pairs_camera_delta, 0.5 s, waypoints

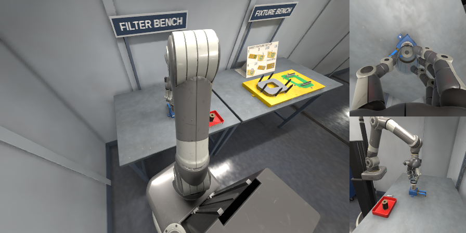R -3 -124 815, 0 64 77, -42 70 -58, 50, tips 0 -38 175, 30 19 178, 0 35 178, -30 19 178. Camera 1569, 0 -63 -77

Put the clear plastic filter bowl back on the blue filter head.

position x=+0 y=+9 z=+13 rotation rx=+0.5 ry=+0.0 rz=+0.1 grip=-15 thumb thumb_x=+0 thumb_y=+30 thumb_z=-10 index index_x=+0 index_y=-17 index_z=-6 middle middle_x=+0 middle_y=-18 middle_z=-4 ring ring_x=+0 ring_y=-17 ring_z=-6
